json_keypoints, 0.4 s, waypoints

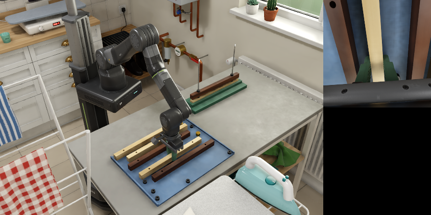R 626 -247 26, 0 0 -100, -96 28 0, 21. Base. Camera 1261 -1156 1146, -48 64 -60, 82 57 -4
{"arm": {"points": [625.9, -247.3, 146.0, 645.7, -252.8, 25.9, 605.9, -241.4, 26.0]}, "base": [0.0, 0.0, 0.000]}

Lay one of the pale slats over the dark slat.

{"arm": {"points": [623.6, -236.0, 196.1, 633.2, -238.6, 76.1, 614.0, -233.0, 76.1]}, "base": [-0.2, 0.2, 0.000]}
